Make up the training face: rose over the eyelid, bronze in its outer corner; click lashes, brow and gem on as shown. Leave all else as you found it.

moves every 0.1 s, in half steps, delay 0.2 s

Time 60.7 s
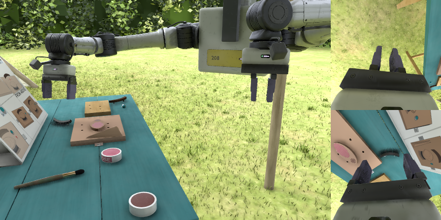C518 R406566481493597477403500526080e431525570 L552547400496599488405500531023e632499428

R494518500
R497506500500502500500
R500500500
hold
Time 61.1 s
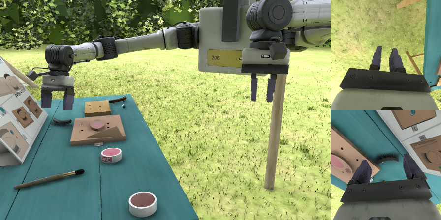C518 R404573481491596475406500534080e432529570 L552547400496599488405500531023e632499428

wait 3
R500514500504500498500
R500530500508498497500
R501544501508498497500
R501546501507498498500
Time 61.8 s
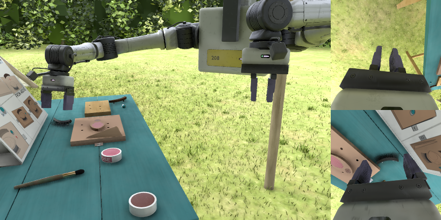C518 R404574481491597476406500534080e432529570 L552547400496599488405500531023e632499428

R499538501504498498500
R499524501
R500510500
hold
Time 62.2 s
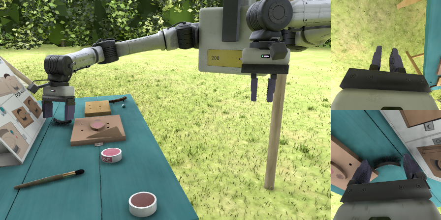C518 R404583481494598481405500533080e433532567 L552547400496599488405500531023e632499428

hold
R500500500500500500460
R500500500500500500460
R500500500500500500460
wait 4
R500500500500500500460
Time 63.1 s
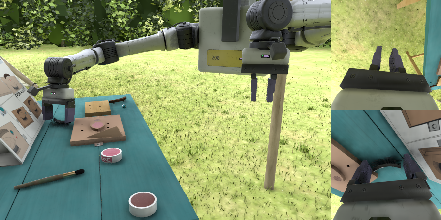C518 R404584481494598481405500532080e433533567 L552547400496599488405500531023e632499428

R500500500500500500490
R500500500500500500490
R500500500500500500490
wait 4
R500490500
R500478500
R499452499
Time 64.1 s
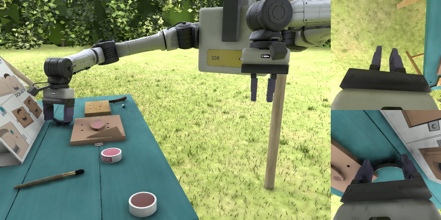C518 R404584481494598481405500532071e433533567 L552547400496599488405500531023e632499428

R499434499
R500436500e496468504
R500452500501494501500
R500476500502464507500
